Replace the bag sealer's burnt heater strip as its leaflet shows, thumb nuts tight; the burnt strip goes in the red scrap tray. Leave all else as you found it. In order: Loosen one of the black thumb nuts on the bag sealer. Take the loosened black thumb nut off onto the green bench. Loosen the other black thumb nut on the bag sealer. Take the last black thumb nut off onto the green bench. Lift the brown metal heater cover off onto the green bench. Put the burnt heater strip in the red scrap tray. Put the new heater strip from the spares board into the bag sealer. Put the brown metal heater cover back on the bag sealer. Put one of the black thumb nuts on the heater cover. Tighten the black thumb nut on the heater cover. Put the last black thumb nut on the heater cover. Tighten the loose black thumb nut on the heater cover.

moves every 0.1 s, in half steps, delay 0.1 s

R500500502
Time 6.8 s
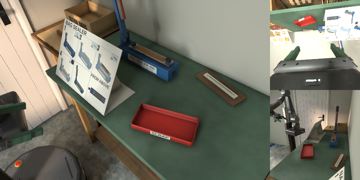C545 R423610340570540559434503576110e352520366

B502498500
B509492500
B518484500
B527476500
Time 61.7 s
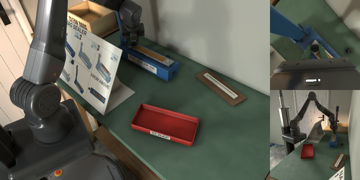C545 R485662499494594533598500518027e443540432

R497498497500384500500
R497498495502382500500
R498498498502410500500
R498498498502454500510
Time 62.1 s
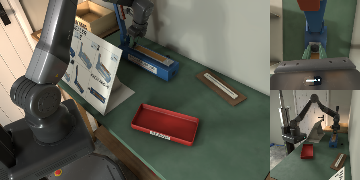C545 R485662498471594517552501586027e450548437

R500498498502484498500
hold
R500498500500530500500
R500498500500578500500
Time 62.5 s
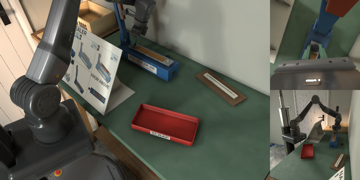C545 R485662498468594511532500595027e451550440

R500498500502610498500
R502496498502618498500
R502496498500612500500
R502498498500602500500
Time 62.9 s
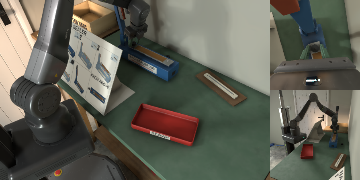C545 R485662499483594530586500550037e446543434

R500498498500594500500
R500498498500586500500
R500498498502578500500
R500498498502572500500
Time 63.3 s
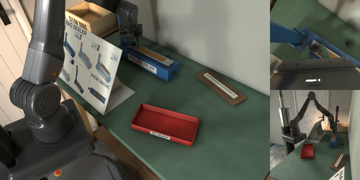C545 R486662499506594533598500481037e439539432

R498498498500550500500
R498498498500524500484
R501500496
R501498496500498500500
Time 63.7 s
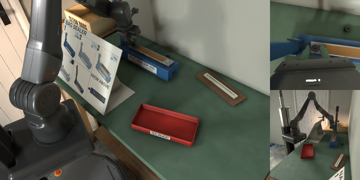C545 R486662499518594529585500447037e435539434

R498498498500472500500
R498498498500442500500
R498498498500428500500
R498498498500420500493
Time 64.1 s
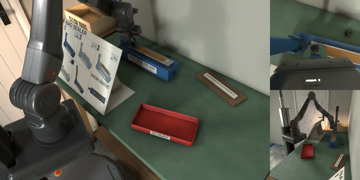C545 R486662499512594532594500465026e437539433

R497498497500412498504
R497498497500404498500
R497498497500394500500
R497498497500386500500
